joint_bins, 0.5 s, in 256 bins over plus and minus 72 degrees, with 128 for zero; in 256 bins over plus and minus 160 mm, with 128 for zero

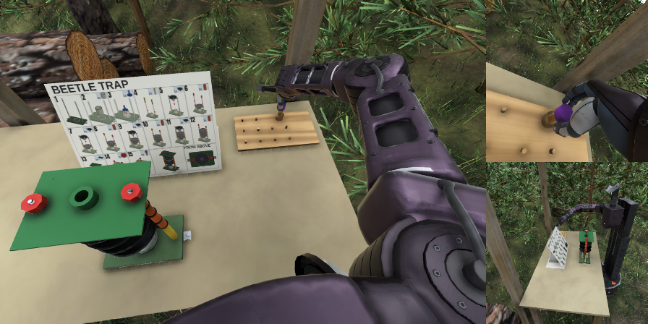R joints 83 42 -121 57 62 -40 80, 623 -381 73, 0 0 -100, 79 -61 0, 36, tips 13 16 105, 20 65 106, 5 62 105, -8 34 55, -18 33 50. Torso joints 662. Base. Camera 117 -29 630, 51 -20 -84, -37 -93 0

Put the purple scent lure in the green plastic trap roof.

128 128 128 128 128 128 128 69 128 130 128 128 121 128 128 123 128 128 128 128 128 128 128 128 128 128 128
